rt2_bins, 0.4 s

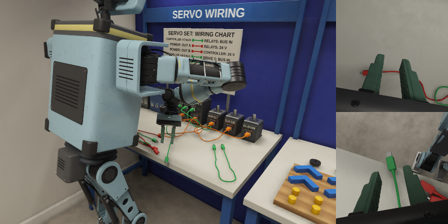R 172 -218 89, -43 -26 -86, -50 86 0, 34. L 391 400 218, 30 -4 -95, -14 -99 0, 25. Base. Camera -540 -809 566, 72 60 -34, 64 -77 2

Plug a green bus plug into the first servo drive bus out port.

0 120 122 104 128 128 139 177 128 128 128 128 128 128 198 128 128 128
